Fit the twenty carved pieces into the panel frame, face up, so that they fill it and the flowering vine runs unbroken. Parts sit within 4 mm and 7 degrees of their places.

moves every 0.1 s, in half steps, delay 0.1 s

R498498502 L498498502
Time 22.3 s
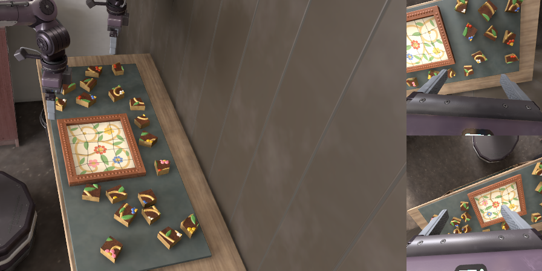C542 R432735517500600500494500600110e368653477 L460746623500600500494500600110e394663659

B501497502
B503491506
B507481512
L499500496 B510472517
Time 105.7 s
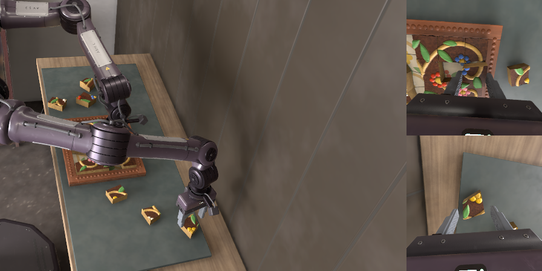C542 R542802479500600500417500445066e475704455 L475798532500600500530500405048e431701586

R495508502500496500500 L497512501
R495514502 L497516501
R496518500 L497518501
R496518500 L496522500
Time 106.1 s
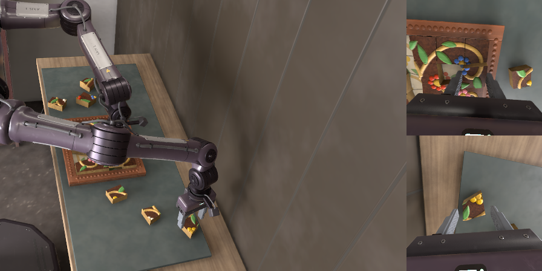C542 R542804479500600500418500443066e476705456 L475800533500600500530500405048e431702586

R495516502 L497522501
R495510502 L497514501
R497502501 L497504501
L497500501
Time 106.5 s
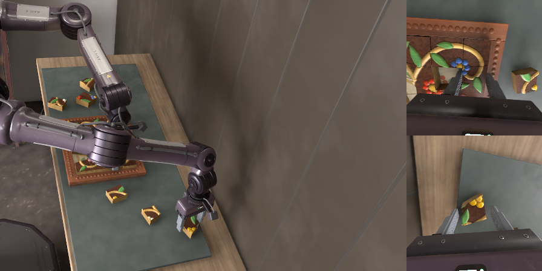C542 R542808479500600500418500443066e476708457 L475805532500600500530500405048e432705585

hold
hold
R496498500500500500473 L496500500500500500510
hold
hold
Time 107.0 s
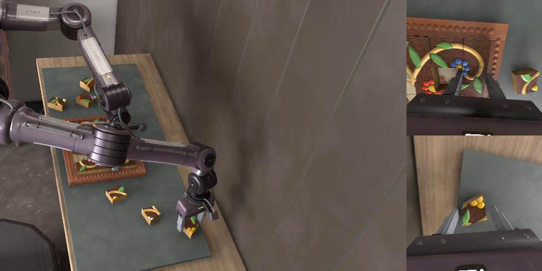C542 R542808479500600500418500443066e476708457 L475805532500600500530500405048e432705585

R493498501
hold
L497498501
hold
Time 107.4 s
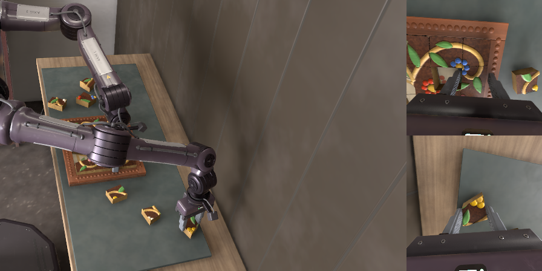C542 R542808479500600500418500443049e476708457 L475805532500600500530500405058e432705585

hold
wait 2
R496486500 L497490501
R496472500 L496480503
R495450502 L495470504500498500500
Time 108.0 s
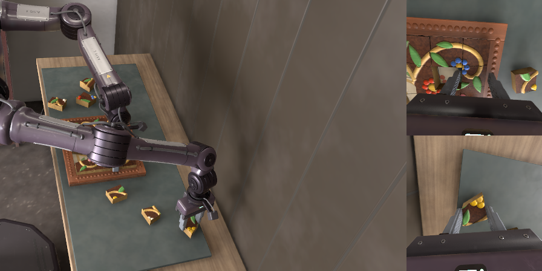C542 R542807479500600500418500443049e476707457 L475804532500600500530500405058e432705585

R491434504500496500500 L491464509500496500516
R481442517500486500500 L474474527500490500500
R466464532498474499500 L456488546500480500500
R445484557498454499500 L436498574500470500500
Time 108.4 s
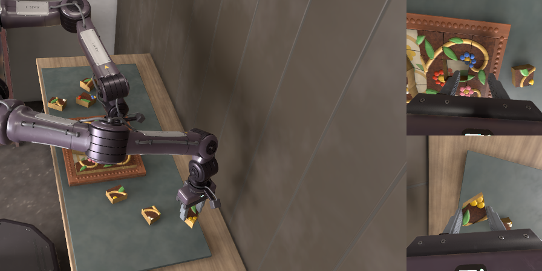C542 R540795481500600500422500437049e475700453 L472798536500600500536500407063e430702589

R430494576500434500500 L421500593500462500500e458484596
R418498589500424500500 L411498602500458500500e446472596
R413496594500420500500 L408496602500456500500e433484600
R413496594502418501500 L406498603500456500500e419500599
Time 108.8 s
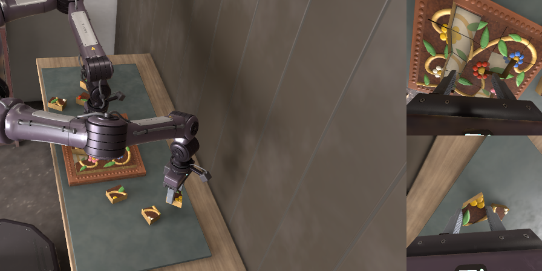C542 R525794498501600500462500408049e474695451 L455798556501600500561500421074e421698610

R413498594501418503500 L407500601499458502500e409502593
R412500595500418500500 L408500602501458503500
R415498595500418500500 L409500605502456501500
R413498594500420500500 L407502604500456500500
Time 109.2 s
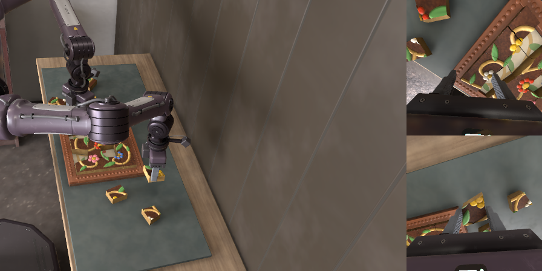C542 R506794519500600500524499403049e474691459 L435798578500600500584500445074e400698632

R413498594500420500500e497484576 L410502599500458500500
R413498594500418500500e492484585 L418508589502462501500
R414498592502418501500e486486586 L433512575502468501500
R417500591502420501500 L457514549502478501500
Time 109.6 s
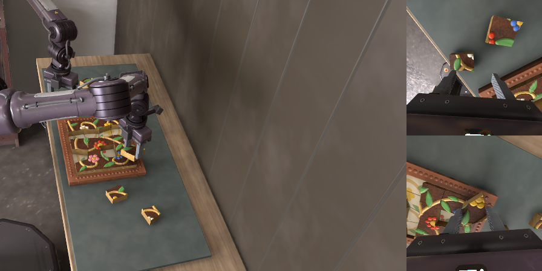C542 R487794540501600499576499436049e474687474 L416800599501600500596499473074e370701644

R418500589500420500500 L477512524500488500500
R420502586499422502500 L491508509
R426506580502428501500 L497502501
R441510561502444501500 L499498497502500501500
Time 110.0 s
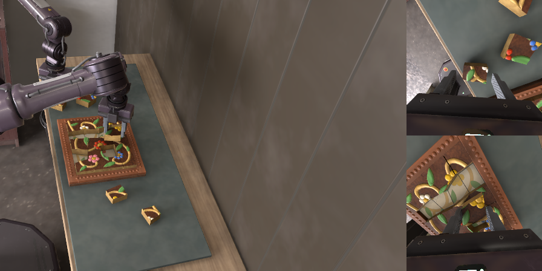C542 R470795560500600499600500490049e468685494 L412802605501600500598499481074e358703645

R460514539500462500500
R480510519500482500500
R494504503502494501500
hold
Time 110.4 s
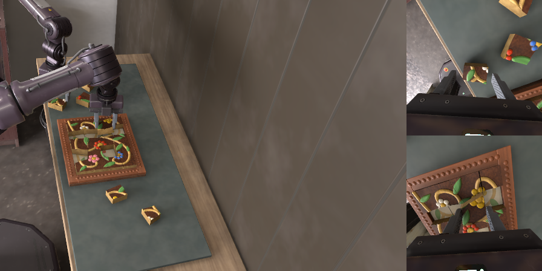C542 R462798568500600499599500515049e463686505 L412802605500600500598500481074e359703645

hold
hold
R498498499
hold
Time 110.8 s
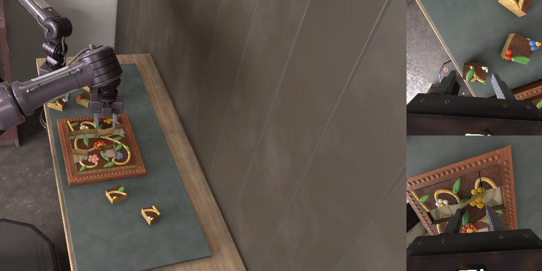C542 R463798568500600500599500515049e463687505 L412802605500600500598500481074e359703645

hold
R500498496 L500498496
R503498495 L501498494
hold
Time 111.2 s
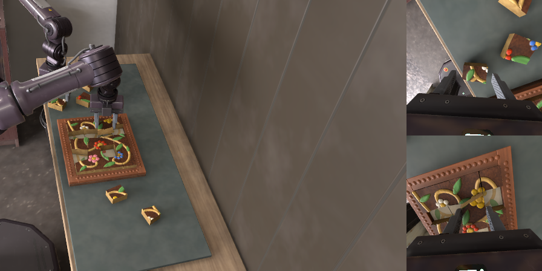C542 R463798568500600500599500515049e463687505 L412802605500600500598500481074e359703645

hold
L499500497
hold
R497500496
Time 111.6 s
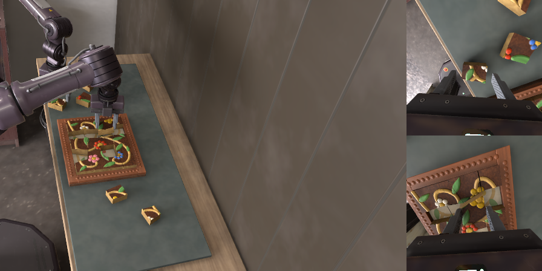C542 R463798568500600500599500515049e463687505 L412802604500600500598500481074e359703645

hold
R500504496 L499500497500502500500
R500510496 L499504497
R499514497 L499510497500502500500
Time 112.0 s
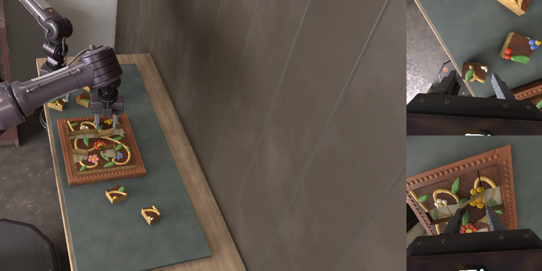C542 R463798568500600500599500515049e463687505 L412802604500600500598500480074e359703645

R499516497 L499516497500502500500
R499518497 L497520498500502500500
R499522497 L498518499
R497520496501500498510 L499514497500500500473
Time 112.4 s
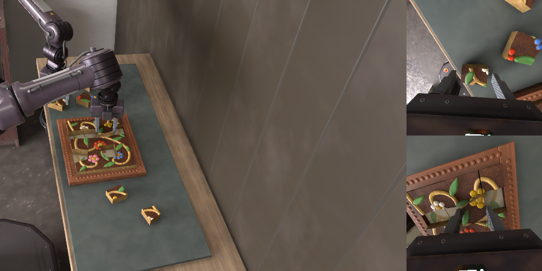C542 R463803568500600500599500515049e463689505 L412806604500600500598500479074e360704645

R497512496 L500508496
L499502497
R499500497500500500500
hold
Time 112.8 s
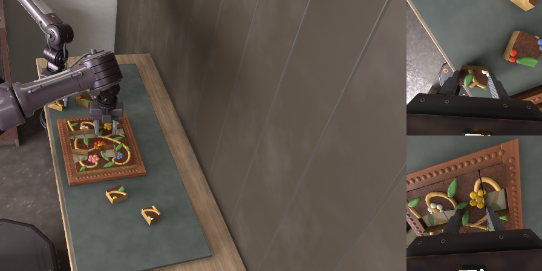C542 R463805568500600500599500515057e463691506 L412808604500600500598500479057e361705645

R499498497
hold
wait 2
R499490497 L499488497
R499480497 L499474497
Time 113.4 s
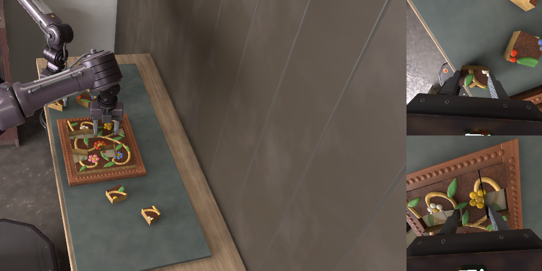C542 R463805568500600500599500515059e463691506 L412808604500600500598500479056e361705645

R499470493 L500452496
R501464487500498500510 L501436494
R506474464500494500500 L510444478500492500500
R516488438500490500500 L522466457500484500500
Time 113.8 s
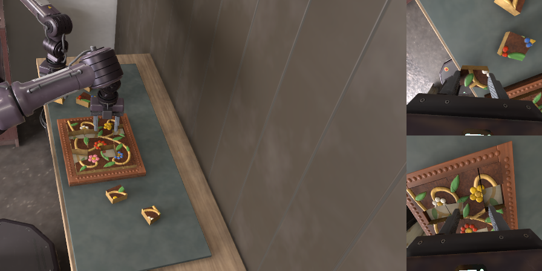C542 R463799566501600500599500516059e464687504 L413797604500600500598499480056e358703645

R528498405500482500500 L542484429502474501500
R533500383500478500500e536490403 L559494407500466500500e633486471
R535500371502476501500e534498386 L566498390500460500500e644492455
R533500367501476503500e528512371 L568500382498456499500e643488438
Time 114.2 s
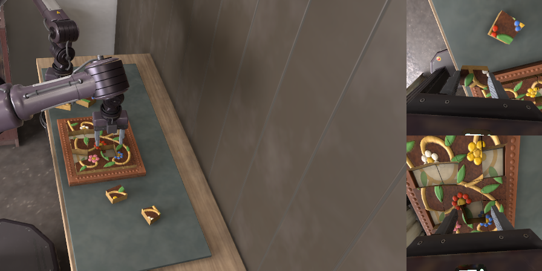C542 R470798545501600500595499530069e470683488 L423794588500600500600500502056e378699642

R531498366500476500500e519526364 L563504387498456499500e630488424
R532500369498476499500e506536362 L557506401500460500500e606500424
R530506381500476500500e493542373 L541510427500472500500e573514442
R526512396500480500500e485540391 L526512453498482499500e540516461
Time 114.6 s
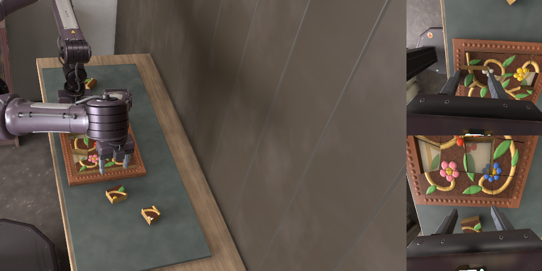C542 R477799516500600501588499547069e474687457 L437796564500600500595500532056e406698627

R519514426498486499500e485536428 L512510479498490499500
R509512459497492501500e491532458 L502504497
R503508483e497524480
Re501516498
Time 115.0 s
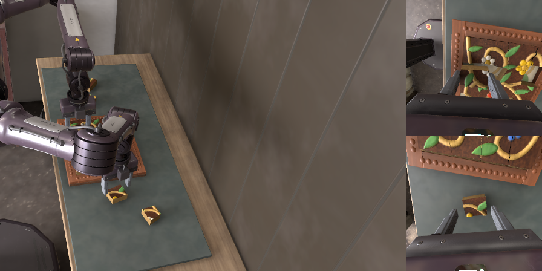C542 R481802502500600500583500555069e470695439 L440798560500600500593500538056e412700622

hold
hold
hold
hold
hold
